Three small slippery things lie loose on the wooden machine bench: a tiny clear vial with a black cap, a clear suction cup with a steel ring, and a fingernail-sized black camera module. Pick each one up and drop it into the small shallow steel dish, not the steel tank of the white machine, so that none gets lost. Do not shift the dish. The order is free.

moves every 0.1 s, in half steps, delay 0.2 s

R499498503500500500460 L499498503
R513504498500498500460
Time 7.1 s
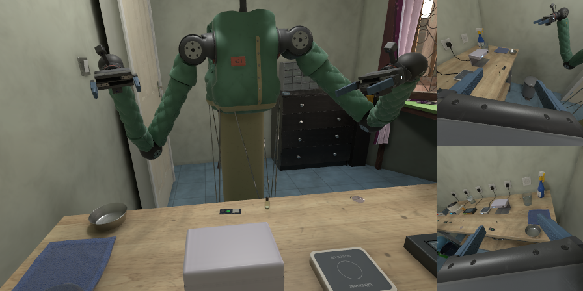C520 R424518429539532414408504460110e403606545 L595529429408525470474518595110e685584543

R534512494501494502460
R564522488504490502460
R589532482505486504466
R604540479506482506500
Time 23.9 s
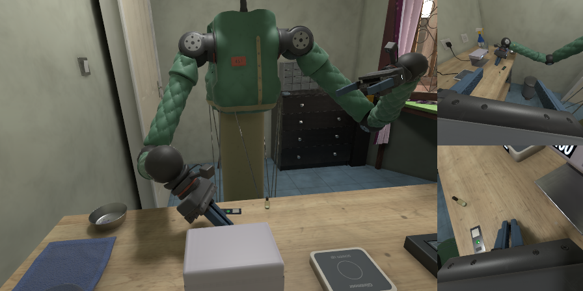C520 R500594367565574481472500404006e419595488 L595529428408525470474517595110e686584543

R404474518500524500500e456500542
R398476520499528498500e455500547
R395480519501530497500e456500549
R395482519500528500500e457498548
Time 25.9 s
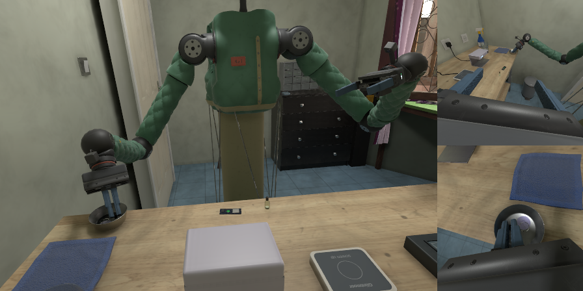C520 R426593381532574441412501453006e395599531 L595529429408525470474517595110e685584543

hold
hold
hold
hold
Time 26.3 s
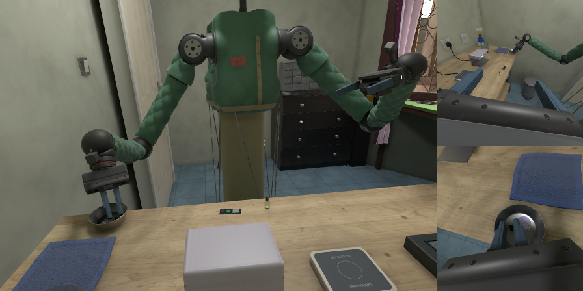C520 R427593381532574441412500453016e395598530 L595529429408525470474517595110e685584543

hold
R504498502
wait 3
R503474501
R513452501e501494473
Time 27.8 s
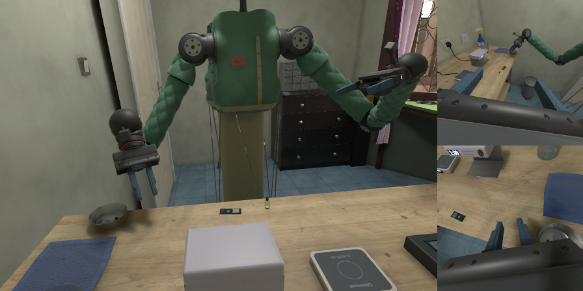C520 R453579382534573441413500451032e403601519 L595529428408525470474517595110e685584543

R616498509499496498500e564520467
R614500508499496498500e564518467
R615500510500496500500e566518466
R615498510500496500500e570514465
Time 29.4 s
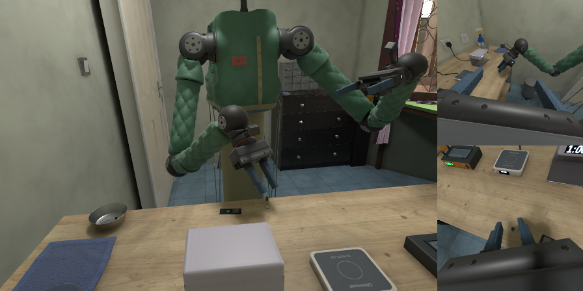C520 R528582387537574444417500445032e446611502 L595529429408525470474517595110e685584543

hold
R497498502
hold
R497498502
R497498502
hold
R498500501500500500494
R498516501
R497532502
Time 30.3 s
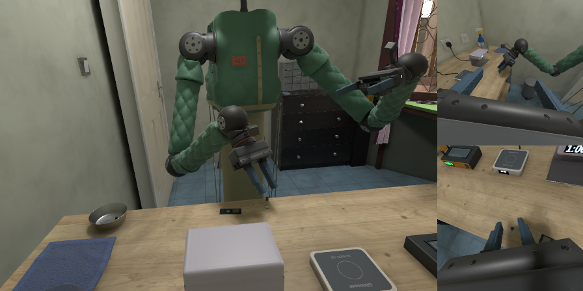C520 R528583387537574444417500445031e445611503 L595529429408525470474517595110e685584543

R497542502
R498540501
R498528501e504506514
R498518501e506506508
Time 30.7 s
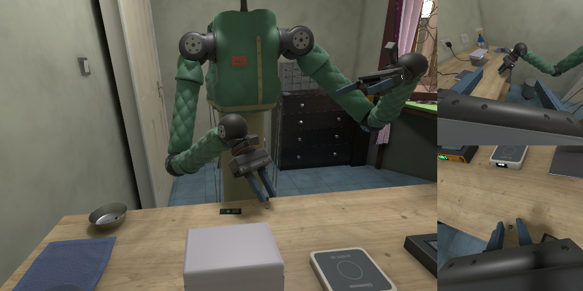C520 R528590387537574444417500445026e444612506 L595529429408525470474517595110e685584543

R498508501e506502501
hold
hold
hold
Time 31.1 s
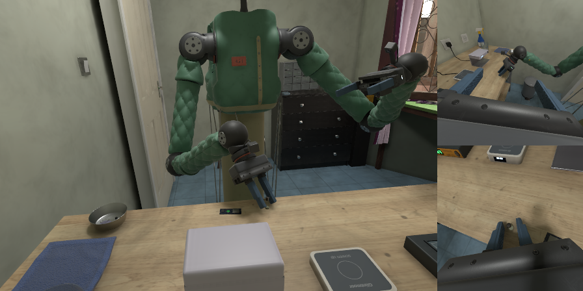C520 R528594386537574444417500445026e444613508 L595529429408525470474517595110e685584543

R497496502500500500483
hold
hold
hold
hold
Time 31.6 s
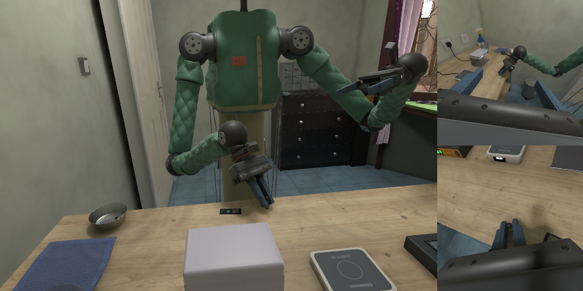C520 R528594386537574444417500445012e444613508 L595529429408525470474517595110e685584543

R499498503500500500496
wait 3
R486484500
R468470499499502498500
R440460499
R418460499499504498500e458490499
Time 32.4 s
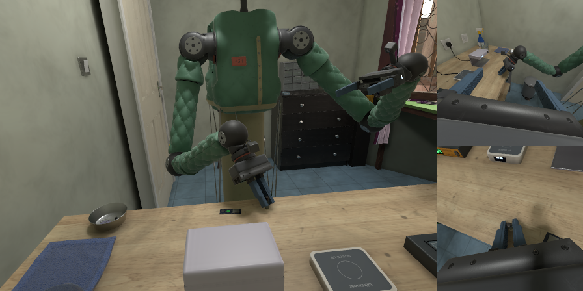C520 R526592386537574444417500445012e442612508 L595529429408525470474517595110e685584543

R398460498498506501500e451488502
R391468498500508500500
R385472497500508500500
R387480496500508500500e441484516
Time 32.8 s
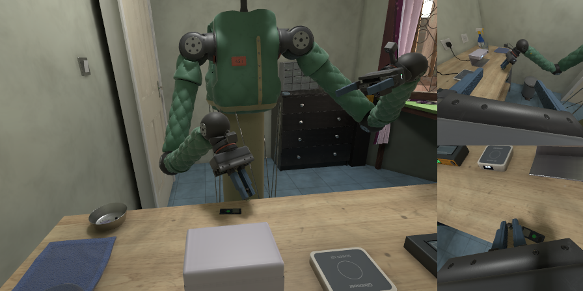C520 R512585386536573442415500447012e435611509 L595529429408525470474518595110e685584543

R387482496498508501500e446486519
R385484497500508500500e445484522
R384484498500508500500e444482521
R384486498500508500500e446482519
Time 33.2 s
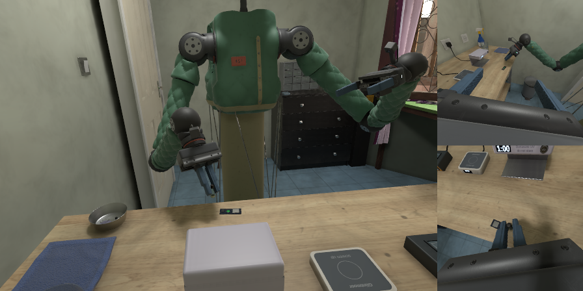C520 R489581385533573440412500452012e422608512 L595529429408525470474517595110e686584543

R385488497500508500500e448482520
R384488496500510500500e450480519
R385492497500510500500e452480522
R385500500500508500500e455482526
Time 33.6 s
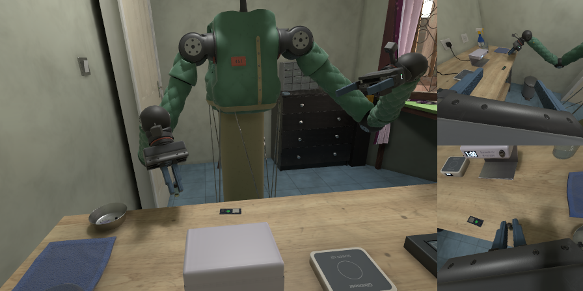C520 R463578384529573438410500457012e407603519 L595529429408525470474517595110e685584543

R387508501500508500500e460484527
R390518501500508500500e467486529
R403532502501508502500e476492533
R420544503501508502500
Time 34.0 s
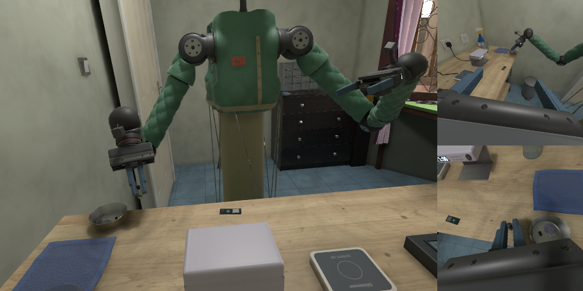C520 R439579383526573437407501463012e398600526 L595529429408525470474517595110e686584543

R443548504
R463544506498504501500
R482532505
R493518504
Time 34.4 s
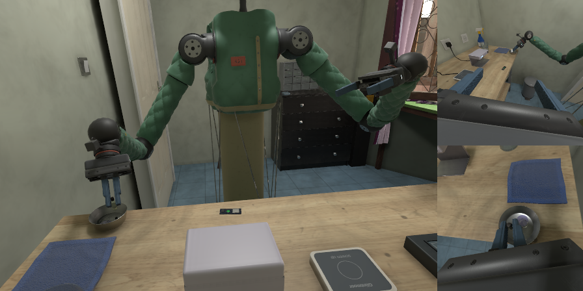C520 R424588383523574436406500467012e396599533 L595529429408525470474517595110e685584543

hold
R500500500500500500510
R501498502500500500509
hold
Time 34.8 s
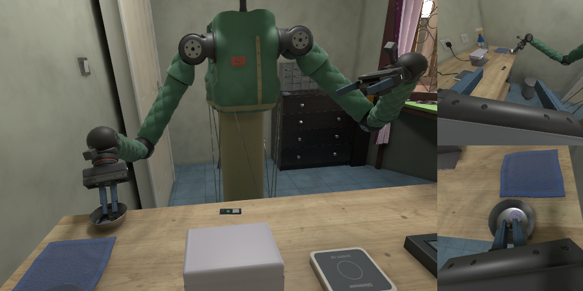C520 R422592384522573436405500468012e396600535 L595529429408525470474517595110e685584543

hold
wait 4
R501496502
R503496501
hold
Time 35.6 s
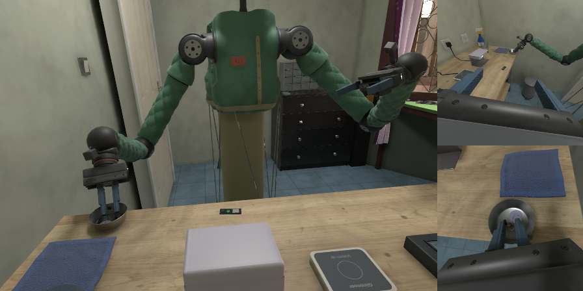C520 R422592384522573436405500468021e396600535 L595529429408525470474517595110e685584543

hold
hold
R498474504
R497448507e492490477
R492416510e483482468
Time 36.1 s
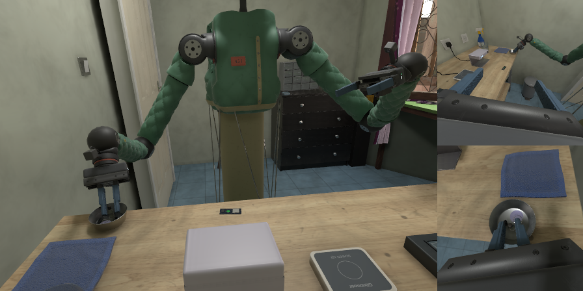C520 R423592384522573436405500468021e396600535 L595529429408525470474517595110e685584543

R491396518e475476466
R487390535e467472479
R489402553500500500540e469476497
R498430569500500500540e479486519
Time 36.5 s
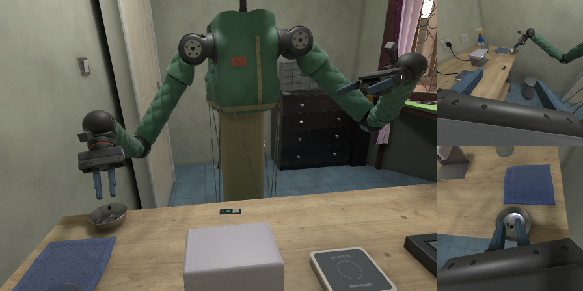C520 R421574386522573436405500468021e390595530 L595529429408525470474517595110e685584543

R507458575500500500540e487496535
R511484567500500500525e497504538
R512498550502500499500e502508532
R507502529
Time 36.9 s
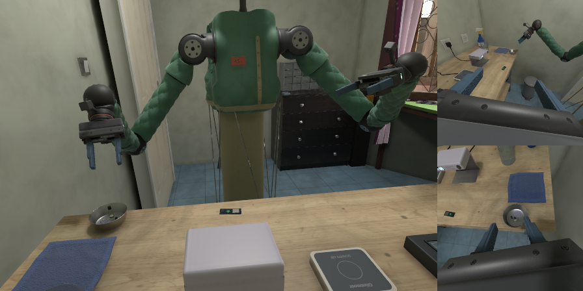C520 R421562398521573435405499468063e387593535 L595529429408525470474518595110e685584543

hold
hold
hold
hold
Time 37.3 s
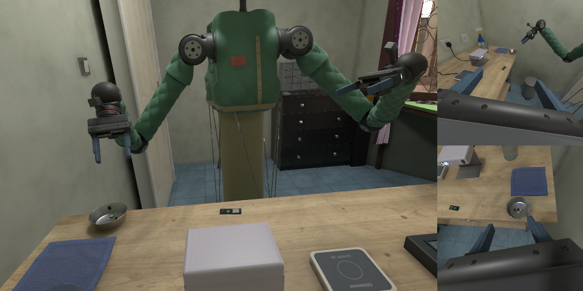C520 R422562405522574436405500468070e387594540 L595529429408525470474517595110e685584543

hold
hold
hold
hold
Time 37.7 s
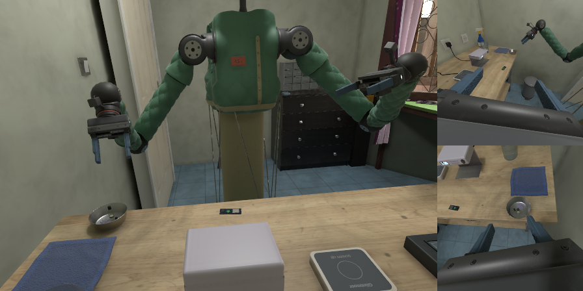C520 R422562405522574436405500468070e387594540 L595529429408525470474518595110e685584543

hold
hold
hold
hold
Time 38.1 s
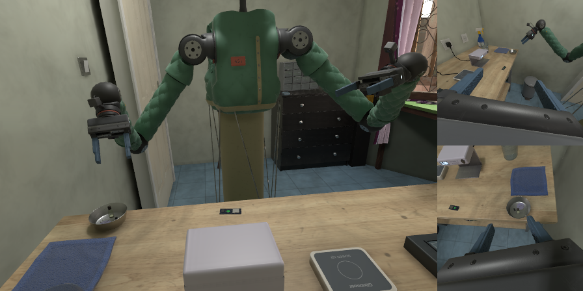C520 R422562405522574436405500468070e387594540 L595529429408525470474517595110e685584543

done
